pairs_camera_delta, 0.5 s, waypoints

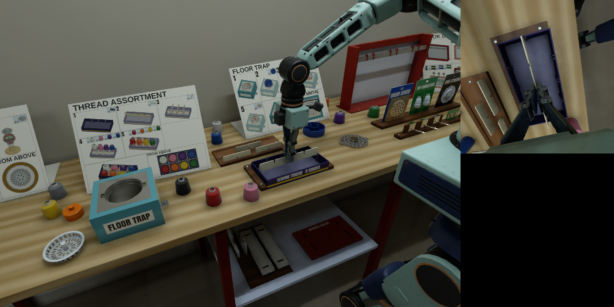R 195 9 878, 7 85 52, 36 47 -81, 1. Base. Camera 1339, -8 -85 -52

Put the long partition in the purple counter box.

position x=+1 y=+11 z=+8 rotation rx=+0.0 ry=+0.0 rz=+0.1 grip=-1 | base forward=+0 left=+0 turn_left=+0.0
